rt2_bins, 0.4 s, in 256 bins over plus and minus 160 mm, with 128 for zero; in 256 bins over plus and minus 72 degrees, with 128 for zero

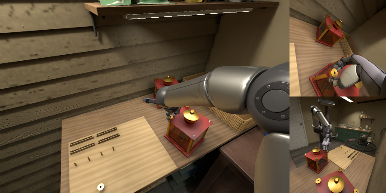R 548 -131 158, -1 0 -100, 79 -61 -1, 25, tips 11 20 104, 20 56 105, 5 58 105, -8 35 47. Base. Camera 137 -2 593, 79 -2 -61, -2 -100 0

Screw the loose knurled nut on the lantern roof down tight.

0 128 128 127 129 128 203 157 129 128 128 128 129 128 128 128 128 128 128 133 128 128 128
